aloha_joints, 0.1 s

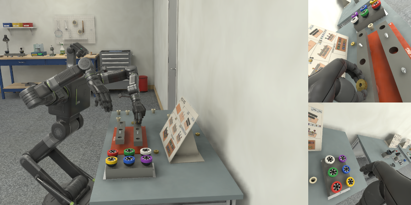R joints 133 71 -94 101 -104 97 -128, 473 -431 322, 0 0 -100, 88 -47 0, 96, tips 15 -12 123, 21 106 124, 4 106 125, -13 107 122, -28 104 102. L joints 109 31 -108 105 80 -43 31, 491 12 95, -1 1 -100, -63 77 1, 22, tips 15 -29 124, 24 -66 125, 6 -66 125, -10 -41 57, -22 -41 51. Torso joints 225. Base. Camera 1093 -1653 706, -27 93 -26, 96 28 -1
[1.905, 0.540, -1.887, 1.840, 1.392, -0.753, 0.537, 0.23, 0.015, -0.029, 0.124, 0.024, -0.066, 0.125, 0.006, -0.066, 0.125, -0.010, -0.041, 0.057, -0.022, -0.041, 0.051, 2.313, 1.242, -1.641, 1.760, -1.807, 1.687, -2.231, 1.00, 0.015, -0.012, 0.123, 0.021, 0.106, 0.124, 0.004, 0.106, 0.125, -0.013, 0.107, 0.122, -0.028, 0.104, 0.102, 0.225, 0.000, 0.000, 0.000]

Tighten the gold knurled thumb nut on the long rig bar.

[1.823, 0.550, -1.793, 1.724, 1.717, -0.767, -0.065, 0.07, 0.016, -0.045, 0.119, 0.023, -0.059, 0.123, 0.006, -0.060, 0.123, -0.010, -0.043, 0.056, -0.021, -0.041, 0.051, 2.313, 1.243, -1.641, 1.759, -1.807, 1.687, -2.231, 1.00, 0.015, -0.012, 0.123, 0.021, 0.106, 0.124, 0.004, 0.106, 0.125, -0.013, 0.107, 0.122, -0.028, 0.104, 0.102, 0.225, 0.000, 0.000, 0.000]
